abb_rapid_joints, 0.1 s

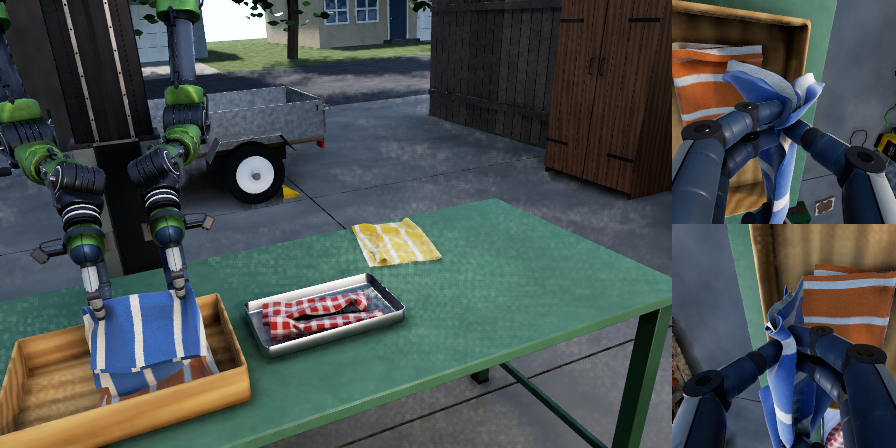R joints -19 17 75 -26 -40 -149, 680 -61 216, 29 0 -96, -96 1 -29, 0, tips 0 -7 143, 12 9 145, -12 8 145. L joints -18 16 77 -24 -39 -152, 681 74 220, 31 0 -95, 95 -1 31, 0, tips 0 7 142, 12 -9 145, -12 -8 145. Torso joints 838. Base. Camera 1536 48 673, -86 34 -39, 38 92 -5
T_ROB_R: MoveAbsJ [-19.2,17.2,75.5,-26.0,-40.0,-148.7], vmax, fine, tool0;
T_ROB_R: g_MoveTo 0.0;
T_ROB_R: Set_thumb [0.0,-7.2,143.0];
T_ROB_R: Set_index [11.5,9.2,145.0];
T_ROB_R: Set_middle [-11.5,8.3,145.1];
T_ROB_L: MoveAbsJ [-17.6,16.0,77.4,-23.9,-38.6,-151.7], vmax, fine, tool0;
T_ROB_L: g_MoveTo 0.0;
T_ROB_L: Set_thumb [0.0,6.7,142.3];
T_ROB_L: Set_index [11.5,-9.3,145.1];
T_ROB_L: Set_middle [-11.5,-7.7,144.8];
Set_torso [837.6];
Set_base [0.0,0.0,0.0];

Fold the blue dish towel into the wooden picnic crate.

T_ROB_R: MoveAbsJ [-19.2,17.0,75.2,-26.8,-38.8,-147.9], vmax, fine, tool0;
T_ROB_R: Set_thumb [0.0,2.6,138.7];
T_ROB_R: Set_index [11.5,0.5,141.3];
T_ROB_R: Set_middle [-11.5,0.4,141.9];
T_ROB_L: MoveAbsJ [-17.7,16.0,76.8,-24.7,-37.6,-150.9], vmax, fine, tool0;
T_ROB_L: Set_thumb [0.0,-1.5,138.5];
T_ROB_L: Set_index [11.5,-0.8,141.8];
T_ROB_L: Set_middle [-11.5,-0.3,141.4];
Set_base [0.0,0.2,0.0];
